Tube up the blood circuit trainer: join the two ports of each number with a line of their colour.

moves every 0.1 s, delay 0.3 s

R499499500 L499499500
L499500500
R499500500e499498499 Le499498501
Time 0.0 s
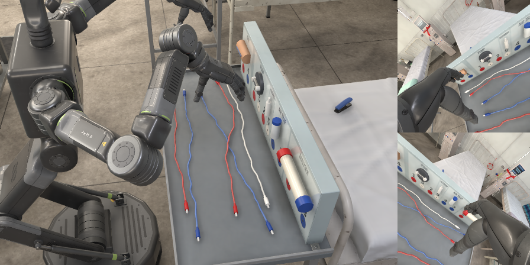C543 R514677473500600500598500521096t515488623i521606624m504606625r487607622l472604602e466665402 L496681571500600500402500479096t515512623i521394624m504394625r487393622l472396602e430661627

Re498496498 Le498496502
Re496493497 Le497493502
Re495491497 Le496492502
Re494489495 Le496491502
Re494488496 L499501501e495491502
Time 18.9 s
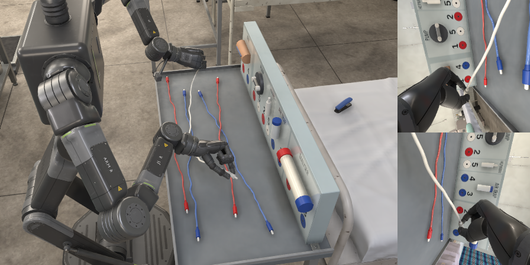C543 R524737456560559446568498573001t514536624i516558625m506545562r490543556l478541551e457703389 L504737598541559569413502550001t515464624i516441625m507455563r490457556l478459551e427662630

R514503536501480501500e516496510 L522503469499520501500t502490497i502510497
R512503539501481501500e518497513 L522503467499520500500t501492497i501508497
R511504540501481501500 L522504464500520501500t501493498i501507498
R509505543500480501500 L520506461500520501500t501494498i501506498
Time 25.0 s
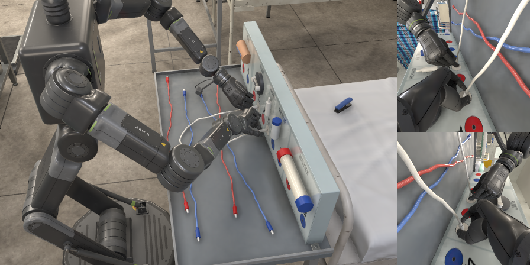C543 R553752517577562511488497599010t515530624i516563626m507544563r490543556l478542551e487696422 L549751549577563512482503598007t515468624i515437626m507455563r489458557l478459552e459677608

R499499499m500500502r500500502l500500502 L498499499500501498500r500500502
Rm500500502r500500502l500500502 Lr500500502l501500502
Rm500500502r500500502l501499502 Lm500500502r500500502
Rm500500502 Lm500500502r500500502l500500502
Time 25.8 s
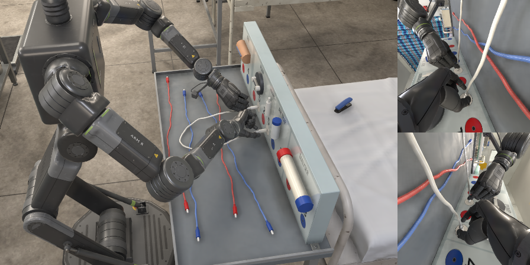C543 R551752516581556515486494599010t515529624i515564626m507543571r490541565l479539559e481702419 L546752548583556509486505599009t515470624i515436626m506457571r490459565l478461559e450687611

R500499500t500504500i501494500 L500499500t500494500i500506500
Rt500504500i501494500 Lt500495500i501507500
Rt500504500i500498499 L500499499t500497499
R500499499t501506499i501492498m500500499r500500499 Lt500489496i502512496m500500499r500500499l501500498
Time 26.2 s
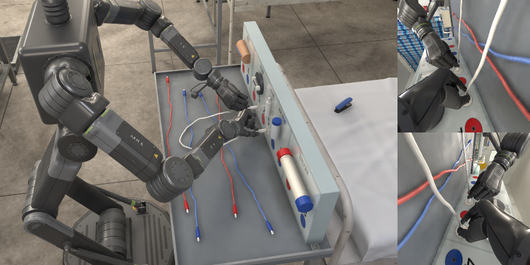C543 R550752516581556515486494599000t515535624i516557626m506543574r490540566l479539559e481702419 L545752548583556509486505599000t515465625i516443626m506457574r490460566l478461560e450687611

Rt501512496i502486495m501500497r500500497l500501498 Lt501483494i503517494m500500497r500500497
Rt501518494i503482493l501500497 Lt501480493i503517493l501500497
R502499499m500500497r500500497 L502498501m500500497r500500497
R506497499m500500497r500500497l501501497 L506497502m500500497r500500497l501500497
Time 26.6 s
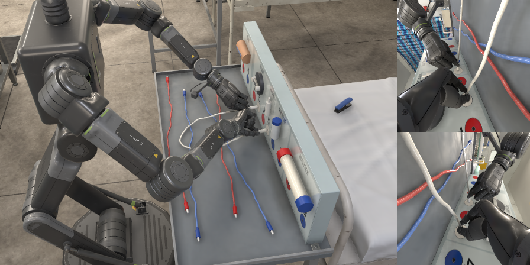C543 R550752516581556515486494599000t515536625i516554626m506543574r490540566l479539559e481702419 L545752548583556508486505599000t515465625i516448626m506457574r490460565l479461559e450687610

R507497499m500500497l501500498 L507497502t500479493i501517493m500500497
R507497499m500500497r500500497l500500498 Lm500500497r500500497l500500498
R508499499m500500497r500500497l500500498 L508497502m500500497r500499497l500500498
R510499499 L511497503
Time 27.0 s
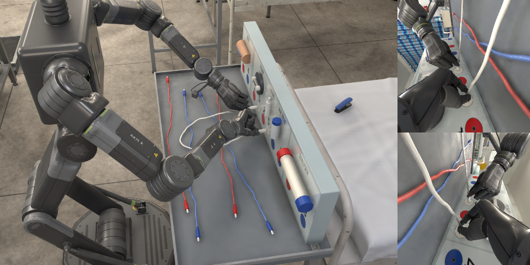C543 R551752516581556515486494599000t516537625i516553626m506544570r490540562l479540556e482702419 L546752548582556508487505599000t517465625i519448626m506456570r490460561l479461556e451687610

R513499499t501516494m500500497r500501497l500501498 L514497503m500500497r500499497l500499498
R515498499 L516496504
R516499499 L519495505
R518500498t499509497i501490497m500501498r500501499l500501499 L521495506m500499498r500499499l500499499
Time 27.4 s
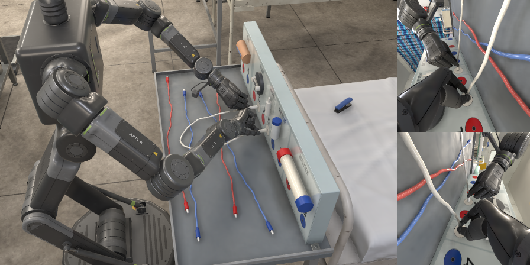C543 R551751516581556515485494599000t516537625i517553626m506544567r490540559l479540553e483701420 L546752548582557508487505599000t516465625i517449625m506456566r490459558l479461553e451687610

R519500497t499508498i501491497m500501501r500501501l500501501 L519498505
Lt496485496i501505498m500499499r500498500
Rm500500503r500500502l501499502 Lt496486496i501503499m500500502r500499501l501500501
Lm500501503r500500502l501500502
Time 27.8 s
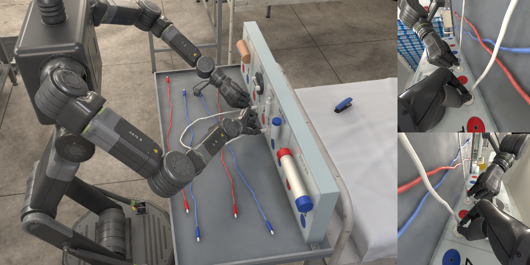C543 R553750517581556516485494599000t517537624i517552626m506544564r490541557l478541552e484699421 L547751548582557507487505599000t520465625i518455624m506456564r490459557l478459552e452687609

hold
R513503496 Lm500500503r500501502
R507502496 L512497505t495490497i499499500m500500503l500500502
R501501496 L507496504t494499499i498489502m500500506r500500502
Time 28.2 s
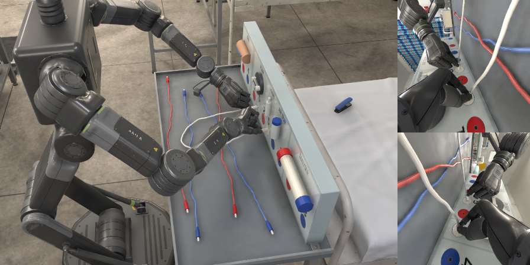C543 R553750517581556516485494599000t517537625i517551625m506544567r490541559l479540554e485698421 L548750549582557507487505599000t521465626i518454624m506456565r490458558l479459553e452687609

R500501496 L503496503t495506499i497479503m500500506r500503504l501502504
Rm500500501r500500501l500500501 L499496502t495507499i497480501m500500505r500503504
Rt500506498 L498497501t497507499i497480499m500500503r500502504l500501504
Lt499503500i499492497l500500502
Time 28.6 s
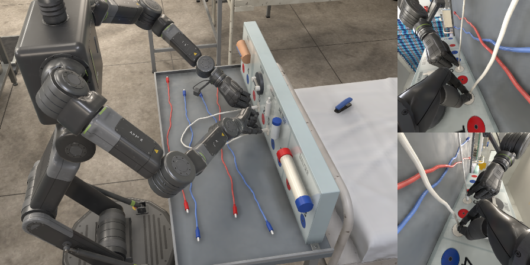C543 R553750517581556515486494599000t515539624i517551625m506544567r490541559l479540554e484699420 L547750549582557508487505599000t519465625i518452625m506456570r490458560l478459555e452686610

L498499499500500500500i500498499r500499501
Rt501506498 Li500502501r500499501l500500501
Li500503501
hold
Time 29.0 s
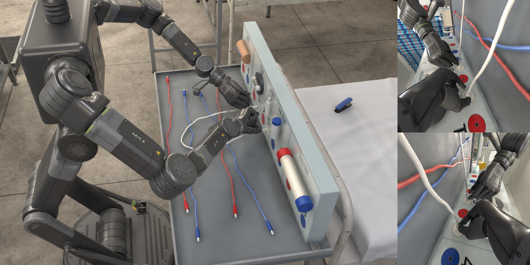C543 R553750517581556515486494599000t515540624i517551626m506544568r490541560l479540555e483700419 L547750550583556509486505599012t515472625i515432625m506456574r490461565l479461559e452685611

L498500496
L497501495
L497504496
L498506498
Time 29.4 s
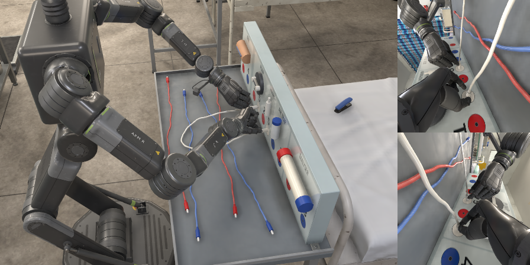C543 R553750517581556515485494599000t515540624i517551626m506544568r490541560l479540555e483700419 L547750550582556509486505599011t515472625i515435626m506456574r490460565l479461560e451685611

hold
L500501499
hold
hold
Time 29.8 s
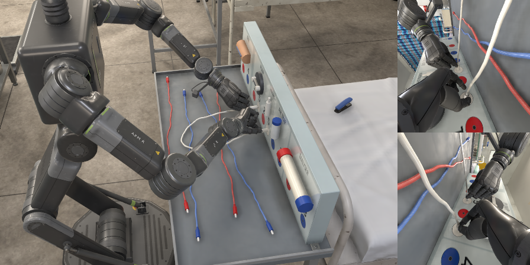C543 R553750517581556516485494599000t515540624i517551626m506544568r490541560l479540555e483700419 L546752549582556508486505599011t515472625i515435626m506456574r490460565l479461560e451687610

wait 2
L498499499t500496500i500504500
L497499498t500494500i501506500
Lt500494500i501507500
L499499499t500494500i501507500
Lt500494500i500506500
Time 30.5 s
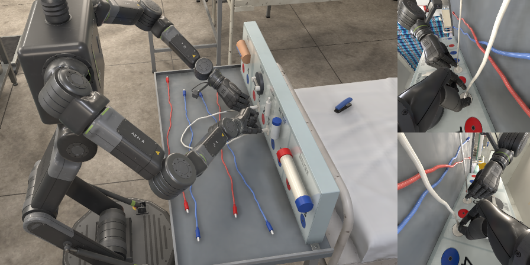C543 R553750517581556515485494599000t515540624i517551626m506544568r490541560l479540555e483700419 L546752549582556508486505599010t515471625i515436626m506456574r490460565l479461560e451687610

Lt500499499i501507499
Lt500496499
Lt501489497i502511497m500500498r500499499l500500498
Lt501483495i502515494m500500497r500500497
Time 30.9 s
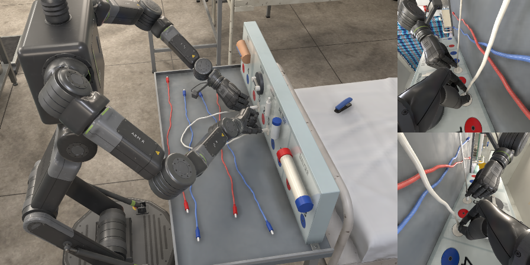C543 R553750517581556515485494599000t515540624i517551626m506544568r490541560l479540555e483700419 L546752548582556509486505599000t515464625i516444626m506456574r490460565l479461560e450687610

L500499499t501482494i502516493m500500497l501500497
L503498500i503516494m500500497r500500497
L506496500m500500497r500500497l501499497
L507496500m500500497
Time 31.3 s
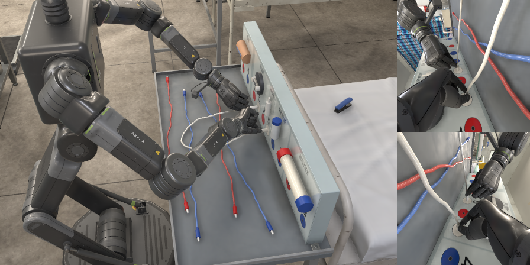C543 R553750517581556515485494599000t515540624i517551626m506544568r490541560l479540555e483700419 L546752548582556508486505599000t515464625i516446626m506456573r490460564l478461558e450687610

Lm500500497r500500497l500500498
L508497501i502516493m500500497r500500497l500500498
Rt501507498i502491497 L511496501
Rt501509497i502490496m500500499r500500499l500500499 L514495502m500500497r499499498l500499498
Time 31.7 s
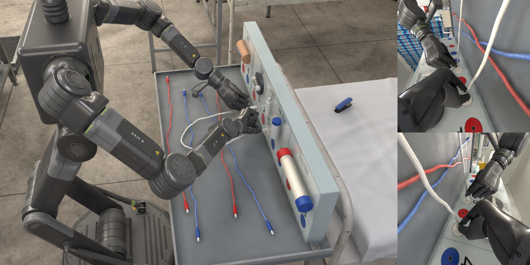C543 R553750516582556515486494599000t515540624i517551626m506544568r490541560l479540555e483700419 L546752548582556508487505599000t516463625i517446626m506456569r491460561l479460555e451687610

Rt501510497i502488496 L516495502
Rt501510496i502487495m500500498r499501498l500501498 L517495503
Rt501511496i502486494m500500498 L518494504m500499498r500499499l500499499
Rt502512496i503484494m500500497r500501498l500501498 L518494505
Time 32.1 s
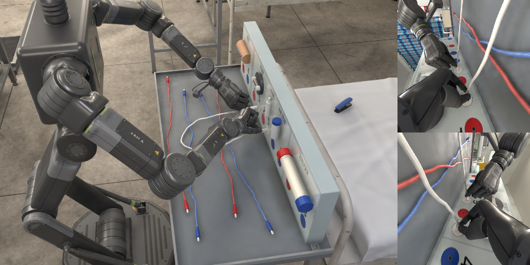C543 R552750516582556515486494599000t515541624i517551626m506544568r490541560l478540555e483700419 L547752548582557508487505599000t518463625i517446626m506456566r490460558l479460553e452687609

Rt502512496r500501498
Ri502484493 Lr500499499l500500499
Ri498484493m500501499l500500499
Rt500509497i496488495r500500499
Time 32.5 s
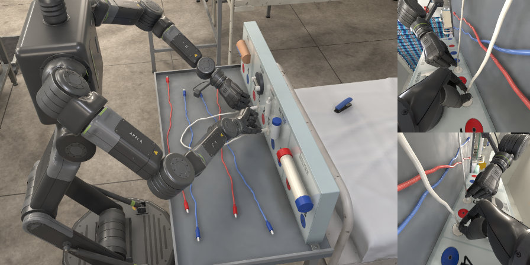C543 R552750516582556515486494599000t515542624i517551626m506544565r490542558l478541553e483700419 L547752548581558507487505599000t519463625i518446626m506455563r490459557l478458552e452687609

Rt500505498i497491496m500500501r500500501l501500501 L518494505
Rt502507498i502489496m500499502r500499502 L519493506
Rt502508497 L520492507
Rt502509497i502487495 L522492508
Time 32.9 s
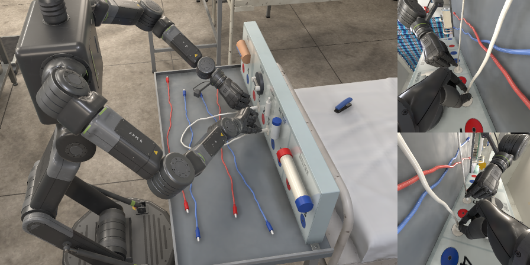C543 R552750516582556515486494599000t514542624i517551626m506545563r490543557l478541551e483700420 L548752548581558507488506599000t519463625i518446626m506455563r490458556l478458551e453687609

Rt502510496i501485494r500500499 L523492508
Rt503511496i502484494m500500499 Lt496485495i501514495r500499500
Rt503512495i503483493m500501499r500501498l500500499 Lt495490497i500509497m500500501r500499501l501500501
Rm500501498 Lm500501503r500500502l501501502
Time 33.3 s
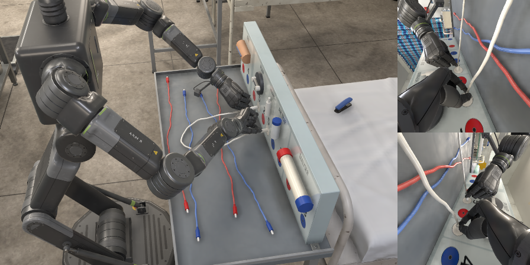C543 R552750516582556515486494599000t514542624i517552626m506544565r490542558l479541553e483700420 L548752548581558506488506599000t520463625i518446626m506455563r490458556l478458551e453687609

Lm500501504r500501503l501501503
Rt503512496 L521492508l500500501
Rl500500499 L516493507t495494498i500504498m500500503r500501502l500500502
L509494505t495502499i499496499m500500505r500501505
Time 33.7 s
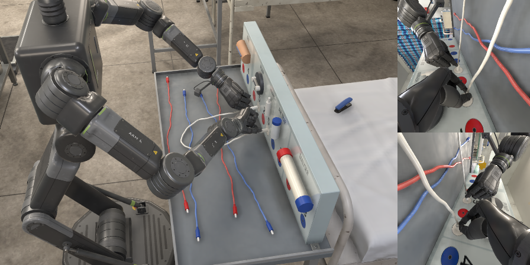C543 R552749516582555515486494599000t514542623i519551626m506545564r490543557l478541552e484700420 L548752548581559506488506599000t520463625i517446626m506456565r490457557l479459552e453687609

L503495504t495507500i498490500m500500506r500501504l501503504
Rr500500499 L497497502t495509500i498490500m500500506l501502504
L495499500t495508500i498492500m500500502r500500502e499495504
L494499498t498503500i499497500m500500501r500500502l500500502e500496503
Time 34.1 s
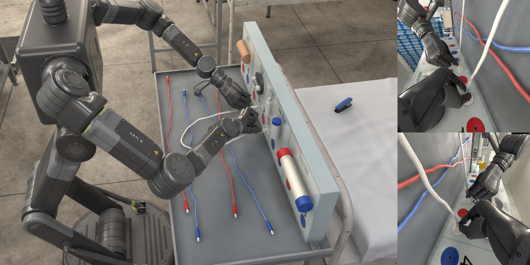C543 R552749516582556515486494599000t514542624i519550626m506545563r490543556l478541551e484700420 L548751548582557508487505599000t519464624i517444625m506456570r490459562l478459555e453686609

L497498498t500501500
L496501497t501499500i500501500m500500501r500500502l500500501
L497503497
L498504498
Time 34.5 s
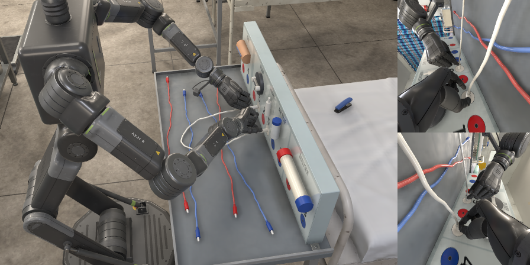C543 R553750516582556515486494599000t514542624i519550625m506545563r490543556l478541551e484700419 L547750549583556508486505599012t514472624i515435626m506456574r490459564l479461558e452685611

L499503499
hold
hold
L500499499
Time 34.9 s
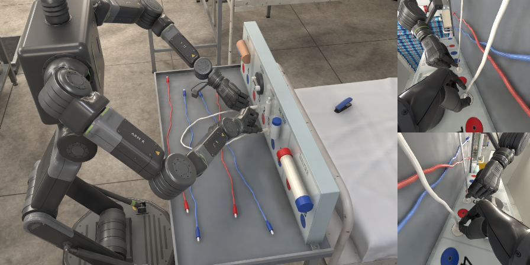C543 R553750516582556515486494599000t514542624i519550625m506545563r490543556l478541551e483700419 L546751548582556509486505599010t515471624i515435626m506456574r490459566l479461559e451686611

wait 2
Lt500497500i500503500
L499499499t500495500i501506500
Lt500495500
L500499499t500495500i501506500
Lt500496500i500505500
Lt500496500i500505500
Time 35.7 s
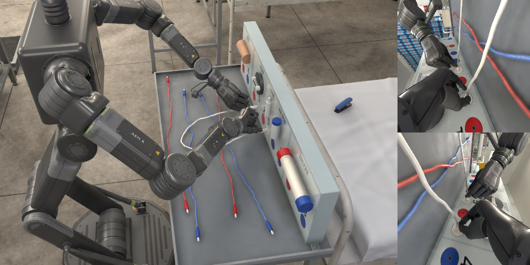C543 R553750516582556515486494599000t514542624i519550625m506545563r490543556l478541551e483700419 L546752548582556508486505599005t515468624i516439626m506456574r490459566l479461559e451686611

Lt500495500i501506500
Lt500497499i501504499
Lt501491497i502510497m500500498r500500499l500499499
L501499500t501484495i503517494m500500497r500500497l501500498
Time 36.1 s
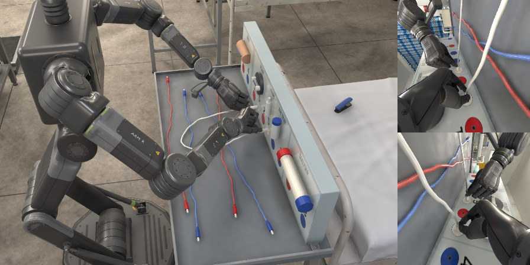C543 R553750516582556515486494599000t514542624i519550625m506545563r490543556l478541551e483700419 L546752548582556509486505599000t515464625i516444626m506456574r490459566l479461559e451686611

L504498500t501481494i502516494m500500497l501500497
L507497501t501480494m500500497r500500497l501500497
L508497501i502516494m500500497r500500497
L508497502m500500497l500500498
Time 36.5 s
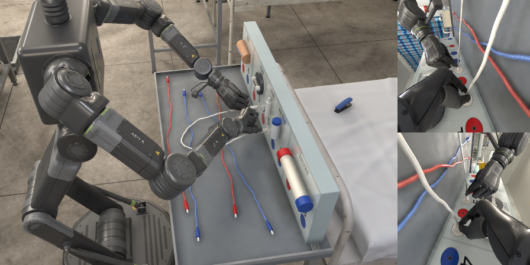C543 R553750516582556515486494599000t514542624i519550625m506545563r490543556l478541551e483700419 L546752548582556508486505599000t516465625i518448626m506456572r490459564l479461558e451686610

L510496502m500500497r499500497l500500498
L513496503
L516495503m500500497r500500497l500499498
L518495504
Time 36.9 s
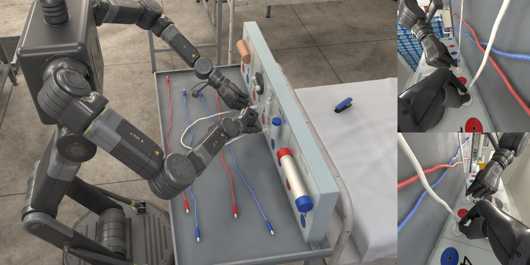C543 R552749516582556515486494599000t514542624i519550625m506545563r490543556l478541551e483700419 L546752548582557508487505599000t516464625i516448626m506456569r491459561l479461555e452686610

L519495504m500500497r500499498l500499498
L520495505t498484495i502511496l500499499
L520495506t497487496i501508497m500499500r499498500l500499500
hold
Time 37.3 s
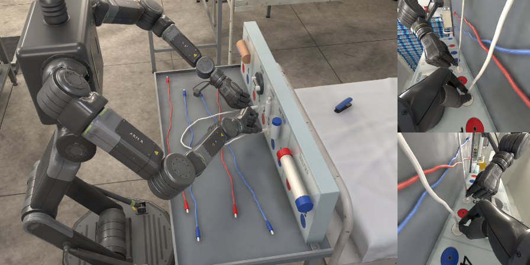C543 R552749516582555515486494599000t514542624i519550626m506545563r490543556l478541551e483700419 L547751548582557507487505599000t519465626i517449626m506456566r490460558l479460553e452686609

Lt497485496i501509497m500500503r500500502l500500502
hold
hold
L513494505t496486497i500506498m500500502r500500501l501500501
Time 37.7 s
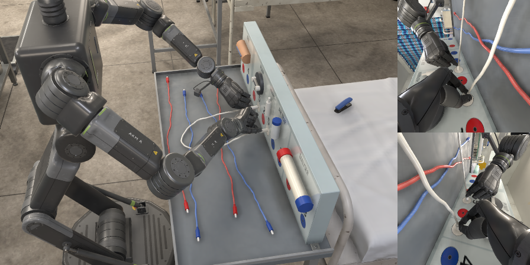C543 R552749516582555515486494599000t514542624i519550626m506545563r490543556l478541551e483700420 L548751548581558507488506599000t519466626i517450625m506455565r490458558l478459552e453686609

L507494504t496494498i499498500m500501504r500500502l500500502
L502494502t496502498i498489500m500500506l501501505
L498496501t496506498i498486500m500500506r500500502
L498497500t496506498i498486498r500500502l501501503
L496500498t498505500i499492499r500500502
